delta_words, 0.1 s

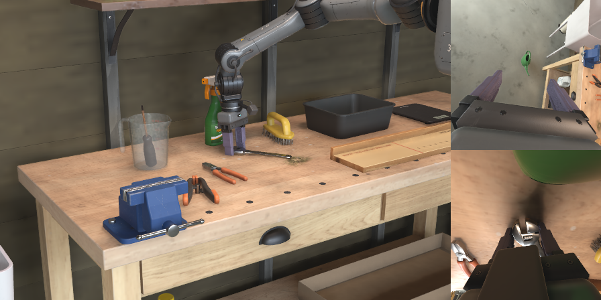R 27 638 1967, 7 100 -6, 58 0 82, 53. L 488 290 1031, -56 81 -18, -55 -20 81, 94. Base. Camera 653, 0 31 95, 100 0 0

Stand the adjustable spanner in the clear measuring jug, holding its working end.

R left 3 up 21 tipaway 1 ccw 1 tipleft 3 close 10 L right 0 B500500500
